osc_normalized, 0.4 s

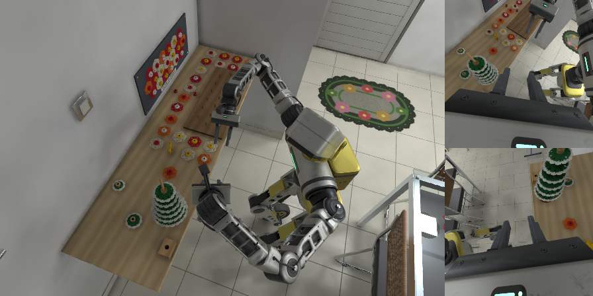R 379 -130 313, 24 66 -71, 94 -34 0, 37. L 450 132 460, -6 -71 -71, -100 9 0, 37. Base. Camera 494 564 1288, -10 -56 -82, -99 13 3

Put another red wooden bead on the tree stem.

[-0.005, -0.002, -0.002, 0.000, 0.000, 0.000, 0.32, 0.002, -0.009, 0.000, 0.000, 0.000, 0.000, 0.32, 0.155, -0.017, -0.303]
